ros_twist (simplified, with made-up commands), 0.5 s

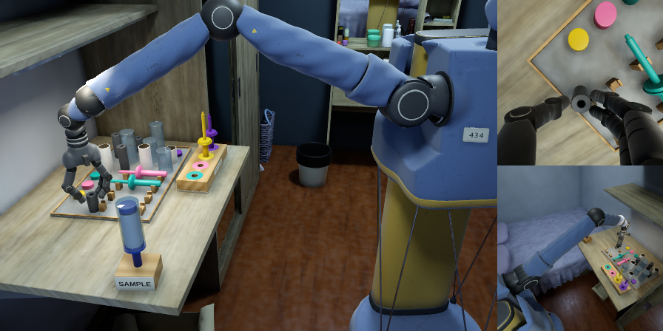R 62 -1197 931, 0 1 -100, -59 80 1, 35, tips 0 -30 176, 15 28 178, -15 28 178. Base. Camera 1242 -714 1658, -88 1 -48, 3 100 -2

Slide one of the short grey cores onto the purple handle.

twist: {linear: {x: -0.001, y: 0.001, z: -0.007}, angular: {x: 0.00, y: 0.00, z: 0.00}}
gripper: {position: 0.013}
thumb: {thumb_x: 0.000, thumb_y: 0.005, thumb_z: 0.000}
index: {index_x: 0.000, index_y: -0.009, index_z: 0.000}
middle: {middle_x: 0.000, middle_y: -0.012, middle_z: 0.000}
cmd_vel: {linear: {x: 0.000, y: 0.000}, angular: {z: 0.000}}
